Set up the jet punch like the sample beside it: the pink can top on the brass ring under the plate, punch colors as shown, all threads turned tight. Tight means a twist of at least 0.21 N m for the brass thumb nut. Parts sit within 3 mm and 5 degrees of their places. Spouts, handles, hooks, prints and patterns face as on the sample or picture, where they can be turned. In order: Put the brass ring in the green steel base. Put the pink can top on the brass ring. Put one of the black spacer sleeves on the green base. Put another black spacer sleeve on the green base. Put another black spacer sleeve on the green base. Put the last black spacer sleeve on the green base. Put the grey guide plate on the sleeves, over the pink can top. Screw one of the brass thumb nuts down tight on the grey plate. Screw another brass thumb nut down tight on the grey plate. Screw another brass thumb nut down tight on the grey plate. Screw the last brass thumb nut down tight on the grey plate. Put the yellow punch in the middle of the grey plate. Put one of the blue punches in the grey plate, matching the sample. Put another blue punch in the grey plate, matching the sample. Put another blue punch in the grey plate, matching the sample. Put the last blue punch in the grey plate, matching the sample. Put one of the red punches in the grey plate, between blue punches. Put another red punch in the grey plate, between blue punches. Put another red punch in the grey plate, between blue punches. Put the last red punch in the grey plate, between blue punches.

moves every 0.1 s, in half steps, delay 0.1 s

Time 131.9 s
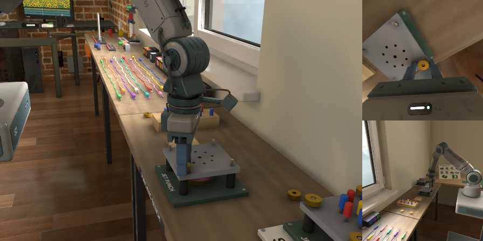C520 R501589417500600500491500400035e451467454

R500498500498390500500
R500500500498392500500
R500500498500392500500
R500500498500392500500
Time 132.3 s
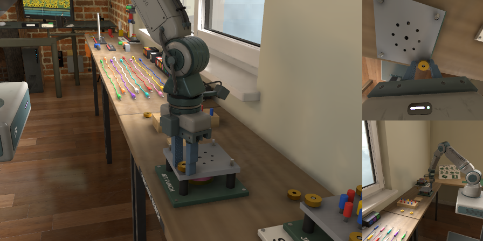C520 R501589417500600500566500425035e450465446

R500500500500392500500
R498500502500392500500
R500498500498392500500
R500498498498392500500e493498468
